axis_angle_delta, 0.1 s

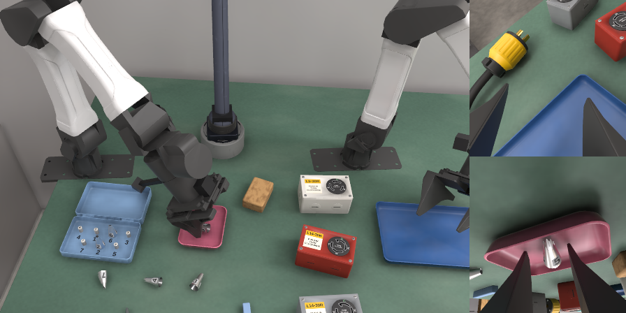R 240 -52 818, 21 51 -84, -92 38 0, 38. L 305 373 910, 65 -52 -55, -75 -52 -40, 75. Camera 770 -16 1579, -68 4 -73, 5 100 1

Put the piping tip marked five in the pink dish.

right position: -0.5 -0.6 1.6; rotation: -0.79 0.61 0.03 1.2
